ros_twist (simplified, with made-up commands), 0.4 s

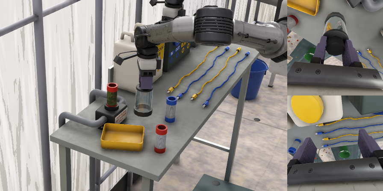R 514 59 228, 0 0 -100, 0 -100 0, 94. L 440 421 171, 0 0 -100, 57 -82 0, 37. Camera -204 1739 948, 38 -78 -49, -88 -47 5

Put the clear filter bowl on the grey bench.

right_twist: {linear: {x: 0.000, y: 0.000, z: 0.000}, angular: {x: 0.00, y: 0.00, z: 0.00}}
right_gripper: {position: 0.094}
left_twist: {linear: {x: -0.006, y: -0.005, z: -0.089}, angular: {x: -0.01, y: 0.00, z: -0.74}}
left_gripper: {position: 0.000}
